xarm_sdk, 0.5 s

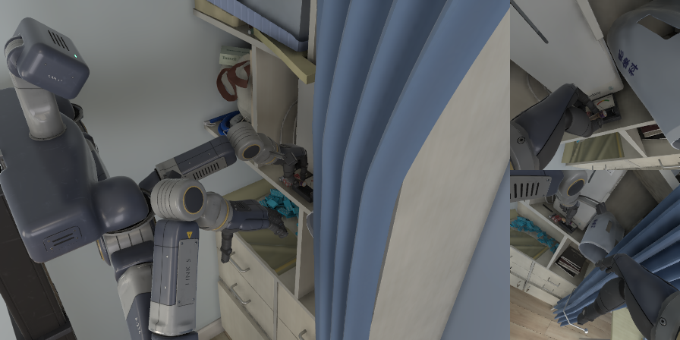R 289 -314 133, 14 0 -99, 99 0 14, 96, tips 15 -12 123, 21 106 124, 4 106 125, -13 107 122, -28 104 102. L 561 -142 59, 23 -9 -97, -95 -21 -21, 2, tips 15 -36 124, 16 -60 126, 7 -45 63, -10 -42 56, -22 -42 51. Camera -62 -853 778, 45 67 -59, 82 -57 -2
right.set_servo_cartesian([288.7, -314.4, 132.9, 172.0, 0.1, 90.0])
right.set_gripper_position(850)
right.move_thumb(15.0, -12.0, 123.1)
right.move_index(21.1, 105.6, 124.2)
right.move_middle(4.0, 106.3, 125.3)
right.move_ring(-12.5, 106.7, 121.6)
right.move_little(-28.1, 104.4, 102.2)
left.set_servo_cartesian([560.7, -142.3, 59.1, -168.0, -7.7, -79.0])
left.set_gripper_position(15)
left.move_thumb(15.3, -35.7, 123.9)
left.move_index(15.5, -59.6, 125.8)
left.move_middle(6.6, -45.1, 62.8)
left.move_ring(-10.0, -42.3, 56.0)
left.move_little(-21.9, -41.9, 50.7)

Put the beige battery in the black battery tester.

right.set_servo_cartesian([288.3, -314.1, 133.1, 172.0, 0.1, 90.0])
left.set_servo_cartesian([563.2, -147.9, 58.7, -168.2, -8.4, -78.4])
left.set_gripper_position(0)
left.move_thumb(16.1, -46.7, 120.3)
left.move_index(17.4, -47.5, 121.9)
left.move_middle(6.6, -45.2, 62.7)
left.move_ring(-10.4, -41.8, 56.8)
left.move_little(-21.5, -41.9, 50.6)
